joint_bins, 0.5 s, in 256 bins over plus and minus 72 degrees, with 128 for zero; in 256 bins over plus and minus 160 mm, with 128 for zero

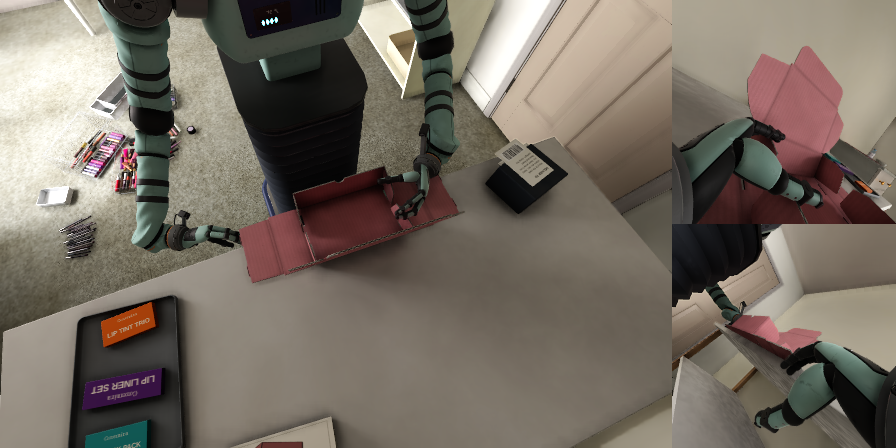R joints -6 21 13 69 154 -105 -82, 310 -282 750, 39 73 -55, 26 49 83, 62, tips 13 2 104, 18 77 105, 4 77 105. L joints 1 31 -24 100 138 -35 -15, 392 94 872, -2 -100 -10, -99 4 -13, 81, tips 19 5 105, 19 -87 105, 10 -90 105. Torso joints 276. Base. Camera 656 -141 1473, -38 15 -91, 36 93 0

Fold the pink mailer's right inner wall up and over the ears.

124 128 124 150 120 138 139 198 128 128 128 128 128 128 127 128 128 128 128 128 128 128 128 128 255 128 128 128 128 128 128 128 128 128 128 128 128 128
